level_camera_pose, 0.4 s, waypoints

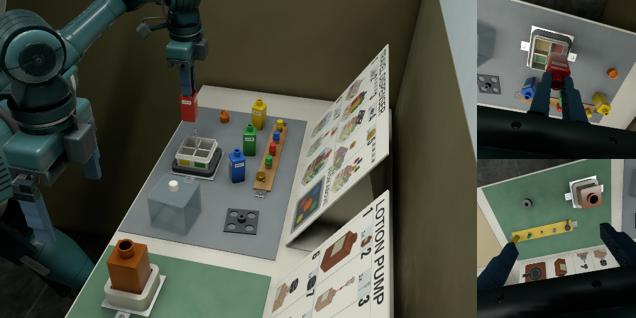R -210 425 454, 0 100 0, 23 0 97, 110. L -106 543 942, 0 100 1, 23 -1 97, 15. Base. Camera 743, 0 62 79, 100 -1 0
R448606364500600500523500597110 L473636485500600501523499597015 B500500500

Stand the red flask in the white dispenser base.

L473650486499600501522500598008
